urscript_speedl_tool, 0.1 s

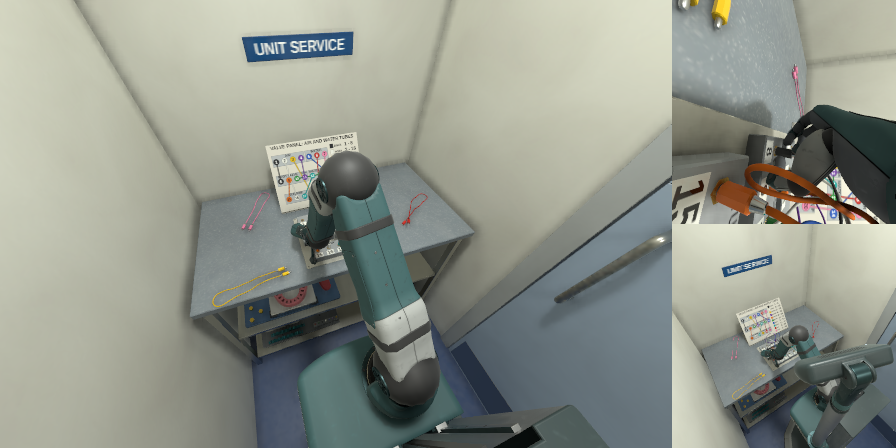R -117 701 601, 23 77 59, -92 -3 40, 11, tips 18 28 106, 17 66 108, 6 43 76. Base. Head -19 47. Camera 740, 0 73 68, 100 0 0

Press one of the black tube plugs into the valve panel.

speedl(in_tool([-0.010, 0.005, -0.140, -0.11, 0.02, -0.14]), a=5)
rq_move(225)
set_thumb([0.000, 0.000, 0.000])
set_index([0.000, 0.000, 0.000])
set_middle([0.000, 0.000, 0.000])
set_base([0.000, 0.000, 0.00])
set_head([0.00, 0.00])
